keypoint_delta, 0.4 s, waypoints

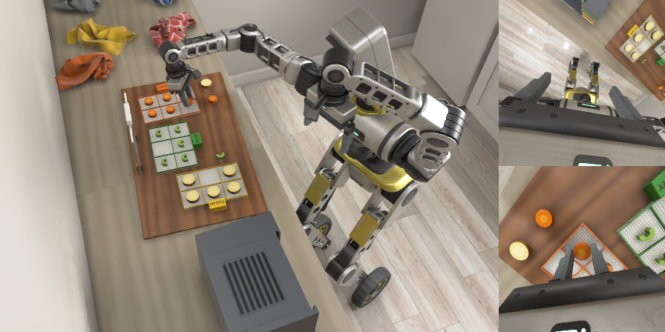R -227 1280 1343, 20 98 -5, -26 0 -97, 31. L 178 901 826, 0 100 0, -64 0 77, 110. Base. Camera 1330, 0 78 63, 100 0 0

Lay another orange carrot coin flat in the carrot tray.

R500520501505500512497499483 L500500500 B499500500
